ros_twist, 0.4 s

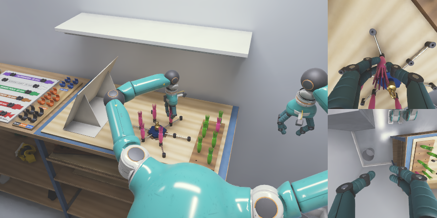R 357 -273 330, 16 1 -99, 0 100 1, 31, tips 0 -25 145, 12 24 147, -12 23 147. L 561 267 85, 1 0 -100, -74 -67 -1, 9, tips 0 14 144, 12 -12 146, -12 -12 146. Base. Camera -486 -124 975, 74 30 -60, 38 -92 0

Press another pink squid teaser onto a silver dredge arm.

right_twist: {linear: {x: 0.000, y: 0.000, z: 0.000}, angular: {x: 0.00, y: 0.00, z: 0.00}}
right_gripper: {position: 0.031}
right_thumb: {thumb_x: 0.000, thumb_y: 0.000, thumb_z: 0.000}
right_index: {index_x: 0.000, index_y: 0.000, index_z: 0.000}
right_middle: {middle_x: 0.000, middle_y: 0.000, middle_z: 0.000}
left_twist: {linear: {x: -0.001, y: 0.001, z: -0.027}, angular: {x: 0.00, y: 0.00, z: 0.00}}
left_gripper: {position: 0.000}
left_thumb: {thumb_x: 0.000, thumb_y: 0.000, thumb_z: 0.000}
left_index: {index_x: 0.000, index_y: 0.000, index_z: 0.000}
left_middle: {middle_x: 0.000, middle_y: 0.000, middle_z: 0.000}
cmd_vel: {linear: {x: 0.000, y: 0.000}, angular: {z: 0.000}}
